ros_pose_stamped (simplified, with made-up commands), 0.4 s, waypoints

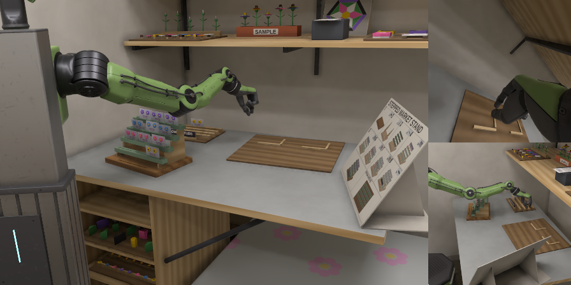R 601 -690 154, 5 -30 -95, 63 -73 26, 0, tips 20 37 124, 21 57 126, 6 34 78, -10 33 67. Base. Camera -1095 -435 559, 95 -5 -30, -7 -100 -3
pose: {position: {x: 0.6014, y: -0.6901, z: 0.1540}, orientation: {x: 0.930, y: 0.334, z: -0.028, w: 0.152}}
gripper: {position: 0.0000}
thumb: {thumb_x: 0.0200, thumb_y: 0.0371, thumb_z: 0.1245}
index: {index_x: 0.0212, index_y: 0.0573, index_z: 0.1257}
middle: {middle_x: 0.0056, middle_y: 0.0337, middle_z: 0.0782}
ring: {ring_x: -0.0097, ring_y: 0.0329, ring_z: 0.0668}
base: {forward: 0.0000, left: 0.0000, turn_left: 0.000}

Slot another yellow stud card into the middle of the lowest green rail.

pose: {position: {x: 0.6021, y: -0.6885, z: 0.1559}, orientation: {x: 0.928, y: 0.338, z: -0.030, w: 0.152}}
gripper: {position: 0.0003}
thumb: {thumb_x: 0.0205, thumb_y: 0.0369, thumb_z: 0.1251}
index: {index_x: 0.0211, index_y: 0.0572, index_z: 0.1257}
ring: {ring_x: -0.0098, ring_y: 0.0331, ring_z: 0.0665}
base: {forward: 0.0510, left: 0.0039, turn_left: 0.156}
